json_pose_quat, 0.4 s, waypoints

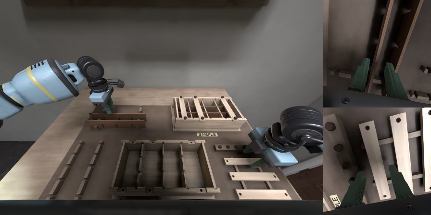R 322 -336 949, 0 0 -100, -100 0 0, 42. L 538 253 988, 0 0 -100, -100 0 0, 28. Base. Head 0 45. Camera 168 0 1369, 71 0 -71, 0 -100 0
{"right": {"position": [0.322, -0.336, 0.949], "rotation": [0.000, 0.706, -0.708, 0.000], "gripper": 0.042}, "left": {"position": [0.538, 0.253, 0.988], "rotation": [0.003, 0.706, -0.709, 0.000], "gripper": 0.028}, "base": [0.000, 0.000, 0.000], "head": [0.001, 0.784]}

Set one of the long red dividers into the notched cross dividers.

{"right": {"rotation": [0.000, 0.707, -0.708, 0.000]}, "left": {"position": [0.539, 0.253, 0.943]}, "head": [0.004, 0.782]}
